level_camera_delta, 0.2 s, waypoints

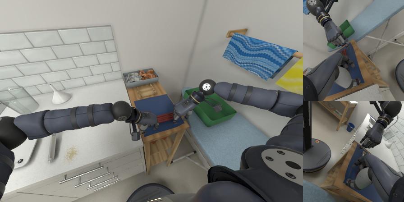R 158 495 332, 0 100 0, -95 0 -31, 26, tips 15 19 124, 15 75 125, 6 44 74, -10 40 66, -21 39 60. L -8 494 273, 0 100 0, -91 0 -41, 26, tips 15 -18 124, 15 -75 126, 6 -43 74, -10 -40 66, -21 -39 60. Base. Head -20 46. Camera 1442, 0 72 70, 100 0 0

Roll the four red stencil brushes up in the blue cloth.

R499512499500492500500t500500500i500500499m500500500r500500500l500500500 L501512499500506500501t500500501i500500500m500500501l501500500 B500500501
